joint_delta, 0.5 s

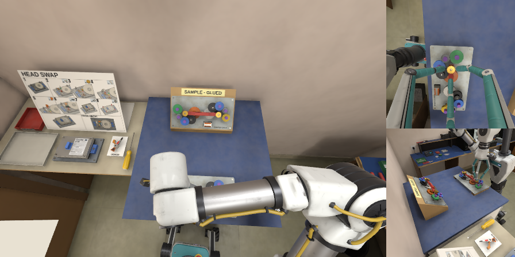R joints 150 19 -83 123 136 -85 128, 377 68 94, 0 0 -100, 92 -39 0, 34, tips 0 -24 199, 20 12 199, -20 12 199. Torso joints 145. Base. Camera 300 5 739, 47 6 -88, 13 -99 0

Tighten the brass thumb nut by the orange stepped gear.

R508457569355529383479536t500482500i516509500m484509500
